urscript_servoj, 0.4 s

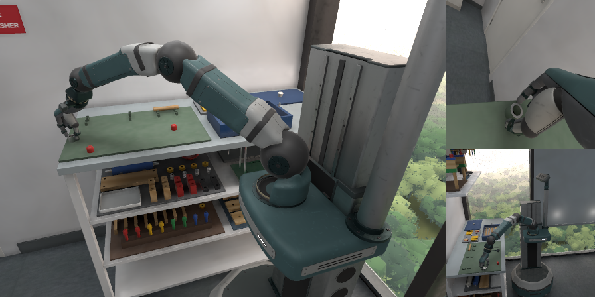R joints 43 50 59 33 0, 616 -498 32, 0 0 -100, 73 -68 0, 20, tips 15 22 124, 15 71 125, 6 43 74. Torso joints 472. Base. Camera 371 484 460, -27 -83 -49, -95 31 1
servoj([0.7506, 0.8788, 1.0319, 0.5843, -0.0009])
rq_move(202)
set_thumb([0.015, 0.022, 0.124])
set_index([0.015, 0.071, 0.125])
set_middle([0.006, 0.043, 0.074])
set_torso([0.472])
set_base([0.000, 0.000, 0.0000])

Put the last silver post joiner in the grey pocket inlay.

servoj([0.7491, 0.8776, 1.0323, 0.5849, 0.0004])
rq_move(223)
set_thumb([0.015, 0.027, 0.124])
set_index([0.015, 0.064, 0.126])
set_base([0.000, 0.000, -0.0003])
